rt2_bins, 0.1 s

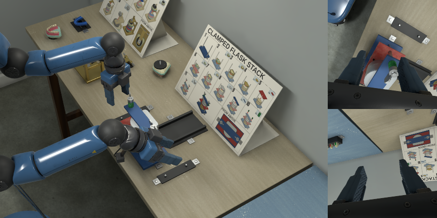R 620 -272 1059, 76 -8 -64, 6 100 -5, 62. L 558 60 1019, -1 0 -100, 89 45 -1, 61. Base. Camera 259 -1112 2174, 26 65 -71, 92 -38 -1

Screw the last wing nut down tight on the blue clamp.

0 128 128 128 128 128 128 86 133 131 128 128 129 137 88 128 128 128
